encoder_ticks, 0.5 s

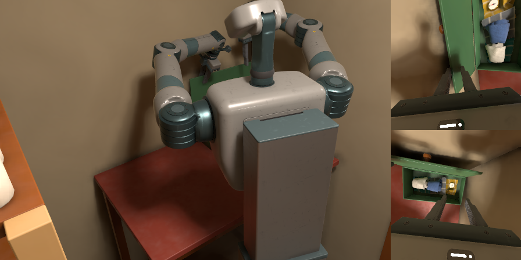R joints 102 24 -92 50 -90 95 9, 811 -283 386, 10 -8 -99, 28 -95 10, 59. L joints 99 -2 -103 56 -105 76 -12, 841 -31 323, 49 15 -86, -82 -24 -51, 30. Torso joints 794. Base. Camera -761 368 980, 85 -18 -50, -25 -97 -7
3208,2320,997,2622,1026,3133,2156,59,3179,2027,879,2685,849,2917,1908,30,794,0,0,2048

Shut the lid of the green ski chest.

3208,2320,997,2622,1026,3133,2155,59,3184,2035,877,2722,846,2925,1936,27,794,0,0,2048
